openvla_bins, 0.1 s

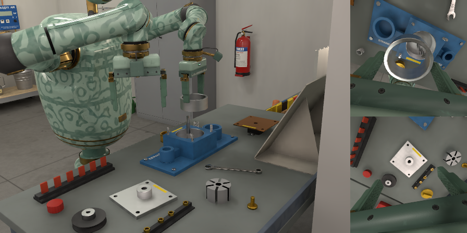R -90 -33 881, 4 95 30, 99 -7 10, 110. L 63 -72 1177, 5 95 32, -51 30 -81, 93. Base. Camera 491, -4 -95 -31

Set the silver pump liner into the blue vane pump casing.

128 128 128 128 128 128 255 124 132 120 128 128 128 190 128 128 128
